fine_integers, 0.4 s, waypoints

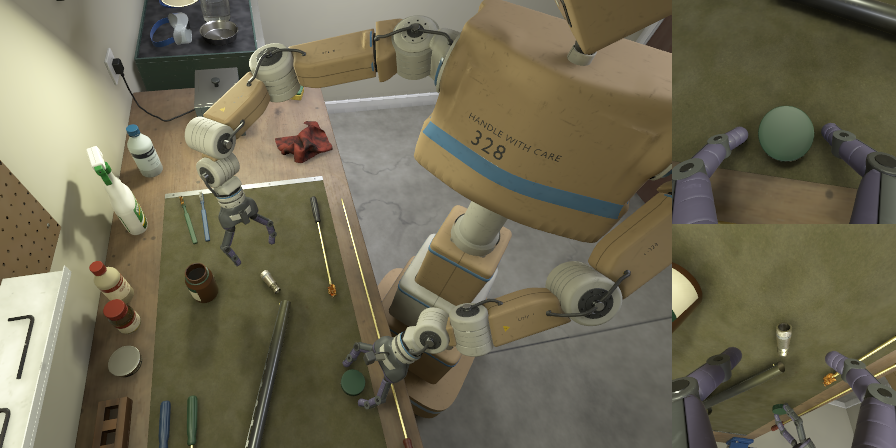R 411 -438 95, 10 36 -93, -96 28 0, 82, tips 0 -50 146, 0 49 146. L 513 -71 16, 50 -36 -79, -58 -81 0, 72, tips 0 45 146, 0 -43 146. Camera 744 -20 918, -51 -29 -81, -55 83 5
41133,-43805,9453,-16880,22555,3305,8174,0,-4959,14573,0,4876,14637,51262,-7065,1571,26657,-8559,9142,7189,0,4503,14603,0,-4346,14632

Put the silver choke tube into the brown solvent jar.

41382,-43016,7646,-16887,22514,3259,5641,0,-3743,14582,0,3478,14644,50393,-6426,2785,26656,-8560,9144,7319,0,4500,14599,0,-4388,14633
